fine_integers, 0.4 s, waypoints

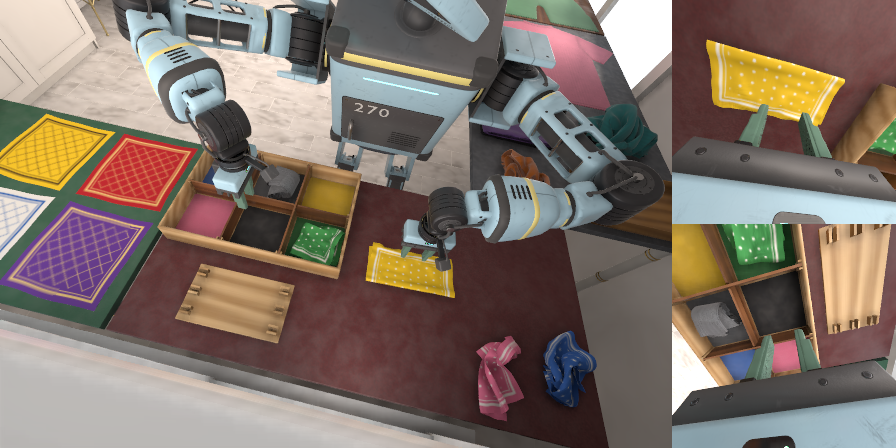R 418 -289 203, 1 1 -100, 100 -1 1, 30. L 407 141 104, 0 0 -100, 7 -100 0, 43. Base. Camera 785 -43 793, -51 -4 -86, -22 97 9
41833,-28907,20275,-22312,-22069,-264,3004,40745,14133,10401,31362,1111,-20,4332,0,0,0

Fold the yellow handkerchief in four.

41899,-28869,20314,-22315,-22074,-273,3004,41111,9291,7799,31524,988,113,4332,5,-2,0
